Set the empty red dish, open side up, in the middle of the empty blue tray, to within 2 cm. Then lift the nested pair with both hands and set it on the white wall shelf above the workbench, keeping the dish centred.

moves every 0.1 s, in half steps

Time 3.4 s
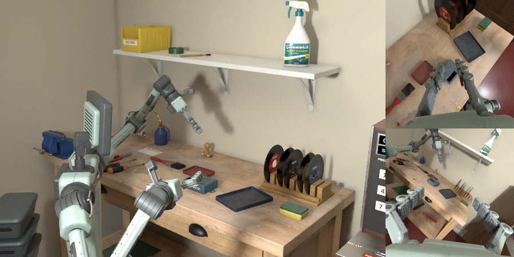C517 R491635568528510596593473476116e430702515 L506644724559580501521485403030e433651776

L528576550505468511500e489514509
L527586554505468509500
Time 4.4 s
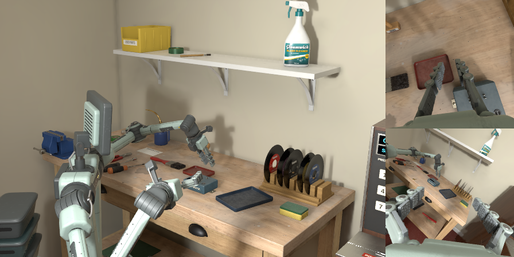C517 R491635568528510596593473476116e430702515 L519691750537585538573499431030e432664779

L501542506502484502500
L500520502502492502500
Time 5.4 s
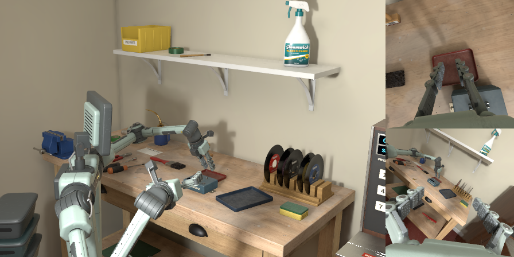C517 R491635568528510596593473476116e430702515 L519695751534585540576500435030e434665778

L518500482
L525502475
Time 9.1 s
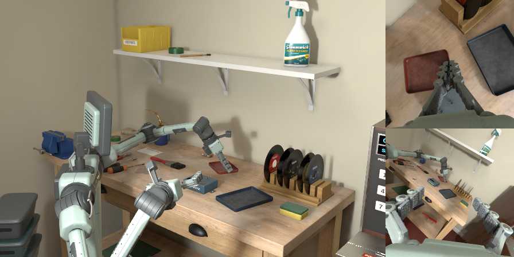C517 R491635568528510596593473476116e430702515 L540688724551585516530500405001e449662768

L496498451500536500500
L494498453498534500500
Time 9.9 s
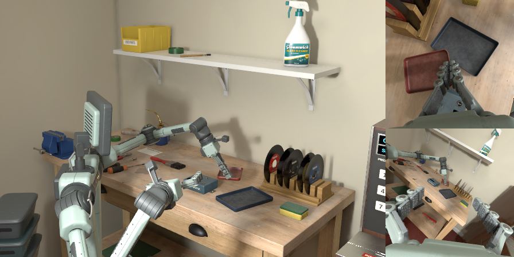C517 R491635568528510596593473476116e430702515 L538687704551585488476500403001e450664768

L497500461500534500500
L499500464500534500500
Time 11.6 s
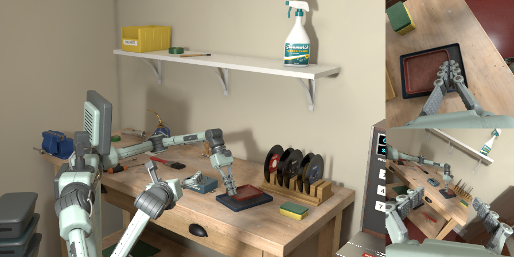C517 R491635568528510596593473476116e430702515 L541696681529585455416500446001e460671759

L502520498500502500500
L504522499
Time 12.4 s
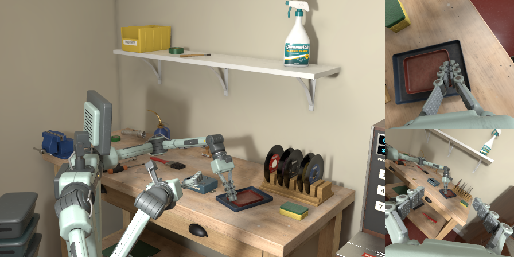C517 R491635568528510596593473476116e430702515 L541702680529585455416500446007e460674759

hold
hold
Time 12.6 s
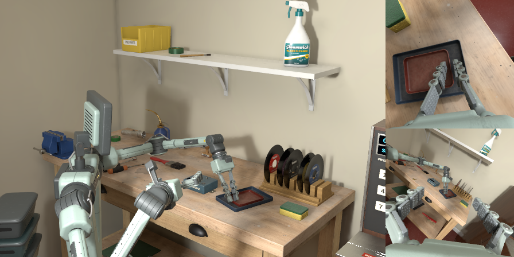C517 R491635568528510596593473476116e430702515 L541702681529585455416500446018e460674759

L500498500
L498482500
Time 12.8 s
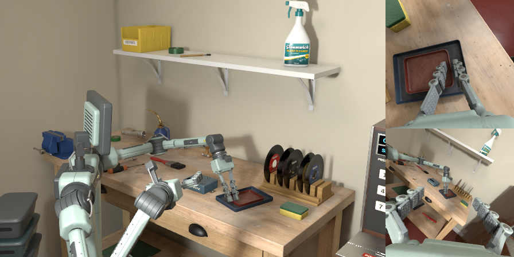C517 R491635568528510596593473476116e430702515 L541701681529585455416500446018e460673759

L496468499
L478470497504500502500
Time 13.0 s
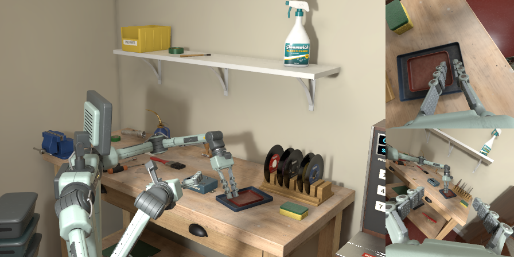C517 R491635568528510596593473476116e430702515 L540697680528585455416500446018e460672759

L460482495
L456496496504500502500
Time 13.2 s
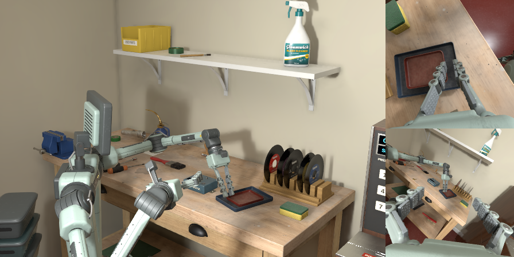C517 R491635568528510596593473476116e430702515 L535696680528586457416500446018e459671760

L464504497504500502500
L480504497
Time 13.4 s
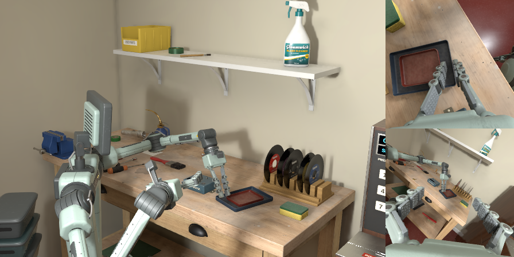C517 R491635568528510596593473476116e430702515 L532696679527587458416500446018e458671762

L494502499
hold
hold
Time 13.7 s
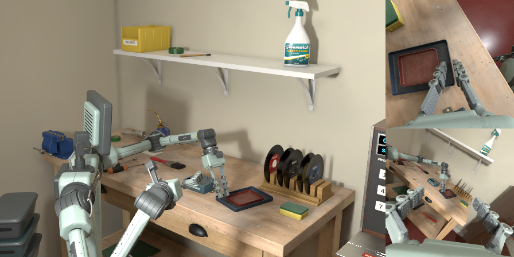C517 R491635568528510596593473476116e430702515 L531696679527587458416500446018e457671762

L498510500
L496522499
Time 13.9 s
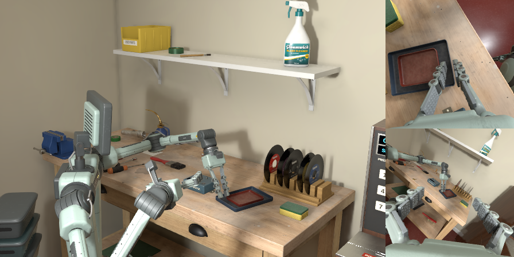C517 R491635568528510596593473476116e430702515 L531697679527587458416500446018e457671762

L496524499
L498520500
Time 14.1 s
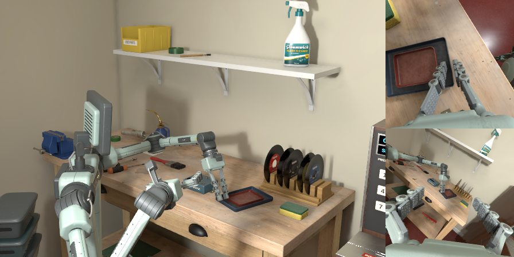C517 R491635568528510596593473476116e430702515 L531700679527587458416500446018e457672763

L498516500
L500514500
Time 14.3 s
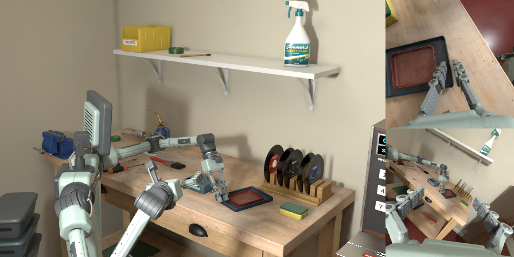C517 R491635568528510596593473476116e430702515 L531701679527587458416500446018e456673763

hold
L500502500
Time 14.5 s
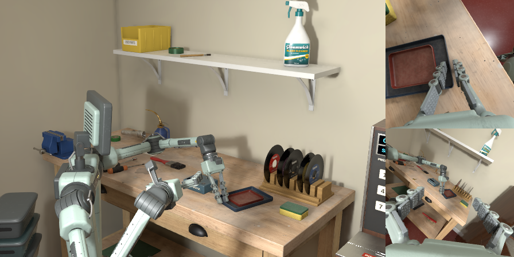C517 R491635568528510596593473476116e430702515 L531703679527587458416500446018e456673763

L500500500500500500482
hold
hold
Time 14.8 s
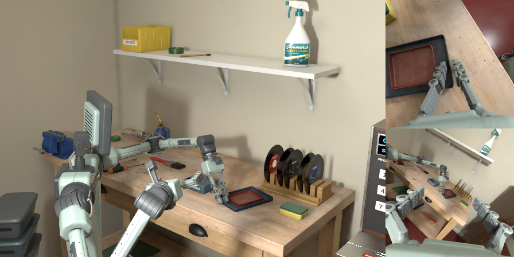C517 R491635568528510596593473476116e430702515 L531703679527587458416500446018e456673763

hold
hold
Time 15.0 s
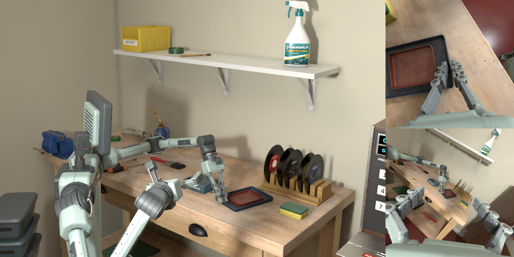C517 R491635568528510596593473476116e430702515 L531703679527587458416500446006e456673763

hold
hold
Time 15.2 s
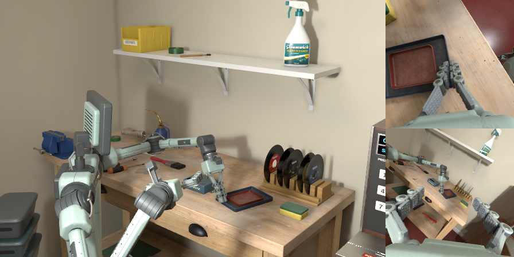C517 R491635568528510596593473476116e430702515 L531703679527587458416500446002e456673763

hold
hold
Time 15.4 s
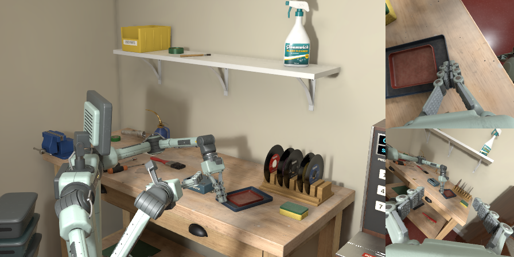C517 R491635568528510596593473476116e430702515 L531703679527587458416500446002e456673763

hold
L500498484500492500500
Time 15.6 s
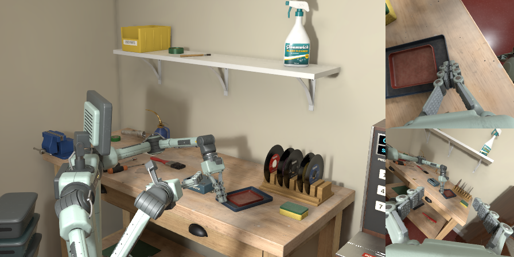C517 R491635568528510596593473476116e430702515 L531703679527587458416500445002e456673763

L500498470500484500500e511484491
L502498456500476500500e518484482
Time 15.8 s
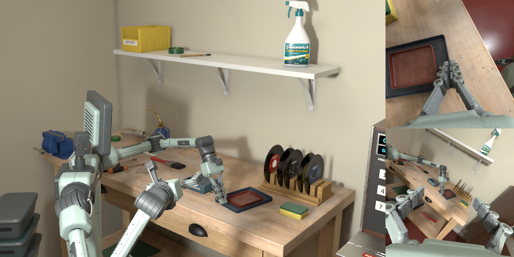C517 R491635568528510596593473476116e430702515 L531703675530587461421500439002e458672762

L502498450500472500500
L505500446500470500500
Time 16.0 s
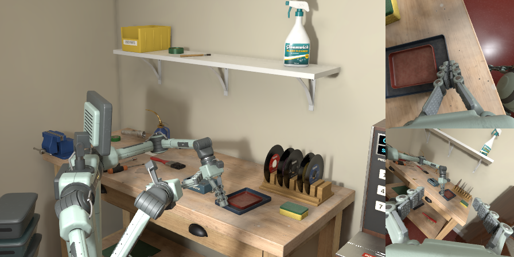C517 R491635568528510596593473476116e430702515 L531703669535587464428500430002e461671759

L505498446500468500500
L507498446500466498500
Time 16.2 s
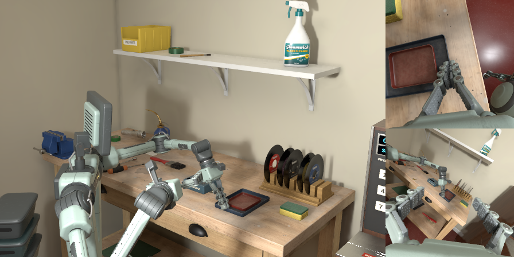C517 R491635568528510596593473476116e430702515 L532703663539587469438500421002e464669754

L509498447498466498500
L511500447498468500500
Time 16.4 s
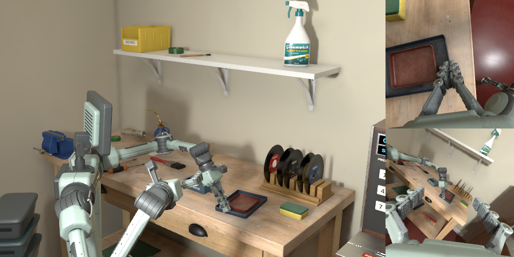C517 R491635568528510596593473476116e430702515 L533703658542587473446500416002e468668749

L513500449500468500500
L512500451500466500500
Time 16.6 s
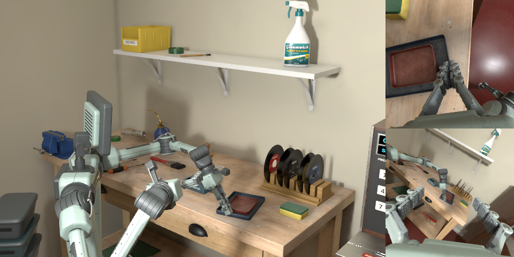C517 R491635568528510596593473476116e430702515 L535703651545587480460500408002e472666742

L512498453500466500500
L514498455500468498500
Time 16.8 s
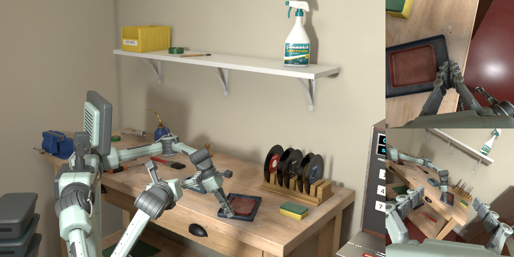C517 R491635568528510596593473476116e430702515 L536703646547587487473500404002e476665734

L516500456500468498500
L517500458498468500500
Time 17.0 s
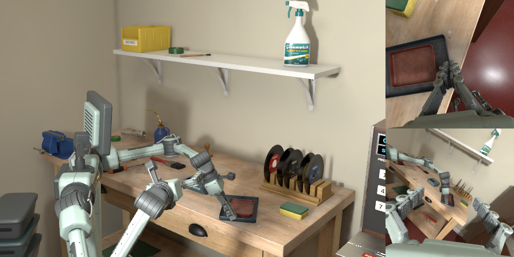C517 R491635568528510596593473476116e430702515 L538703641549587493485500401002e479663727

R500502500500500498460 L517498460498468500500
R505514509497502494460 L517498462500466498500
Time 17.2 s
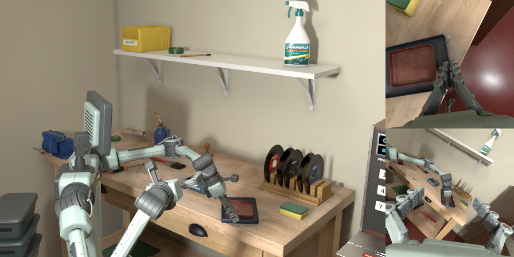C517 R492636569528510595593472475116e430702515 L540703637549587499498500400002e481662719

R512528518494504487460 L517500462500466498500
R519544527490504481500 L516500468500470498500
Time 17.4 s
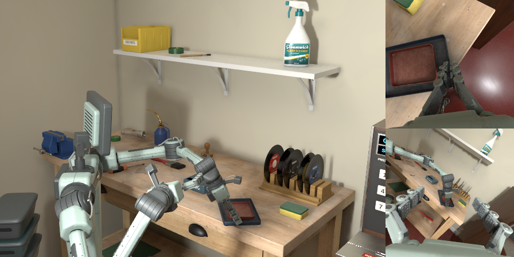C517 R493639571531511595590465475113e431705516 L542703633549587506511500401002e482661710

R524556533487506474500 L515498474500474498500
R527564538486508470460 L513500479500480500500
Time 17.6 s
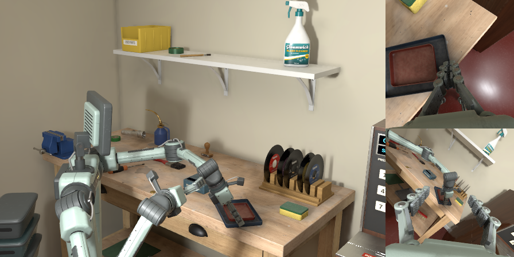C517 R496646575534512593585454475090e431710519 L544703630549587510520500402002e483661704

R527568540486508470460 L508500487500488500512
R529570542484508470460 L503500494500494498500
